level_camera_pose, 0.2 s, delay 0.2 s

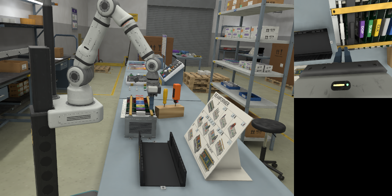R 41 379 1253, 0 100 1, -4 -1 100, 8. Base. Camera 549, 1 26 97, 100 -5 0
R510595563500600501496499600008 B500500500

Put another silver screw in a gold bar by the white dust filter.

R511596560500600500496500600000
